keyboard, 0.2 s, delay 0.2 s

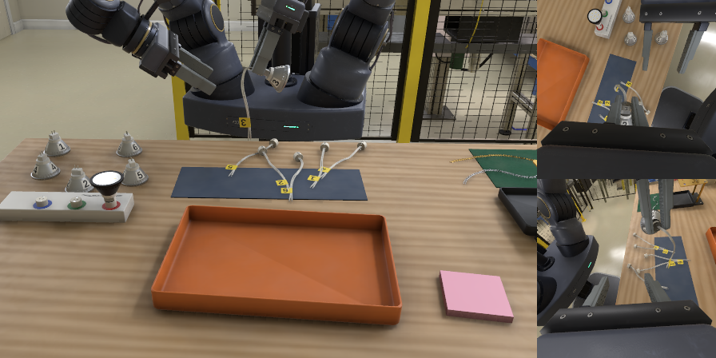R -113 298 923, 78 60 19, 16 11 -98, 63. L -17 259 872, -37 91 -16, -21 9 97, 16. Camera 450, 0 48 88, 100 0 0

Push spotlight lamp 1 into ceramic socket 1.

R> a39 f9 w1 i2 e4 j7 L> d19 f3 s42 k1 e3 l5 x16
